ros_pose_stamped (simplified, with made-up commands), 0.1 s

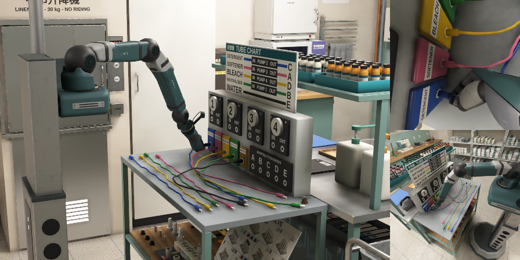R 691 309 50, 66 66 -36, -1 -47 -88, 0, tips 11 43 123, 16 54 126, 7 45 63. Camera -387 -2023 707, 40 89 -22, 91 -41 0
pose: {position: {x: 0.6915, y: 0.3089, z: 0.0496}, orientation: {x: -0.803, y: 0.186, z: -0.298, w: 0.481}}
gripper: {position: 0.0000}
thumb: {thumb_x: 0.0112, thumb_y: 0.0428, thumb_z: 0.1228}
index: {index_x: 0.0163, index_y: 0.0537, index_z: 0.1255}
middle: {middle_x: 0.0068, middle_y: 0.0446, middle_z: 0.0633}

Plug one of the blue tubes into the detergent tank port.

pose: {position: {x: 0.6914, y: 0.3046, z: 0.0516}, orientation: {x: -0.801, y: 0.181, z: -0.301, w: 0.485}}
gripper: {position: 0.0004}
thumb: {thumb_x: 0.0193, thumb_y: 0.0734, thumb_z: 0.1063}
index: {index_x: 0.0231, index_y: 0.0199, index_z: 0.1057}
middle: {middle_x: 0.0068, middle_y: 0.0447, middle_z: 0.0632}
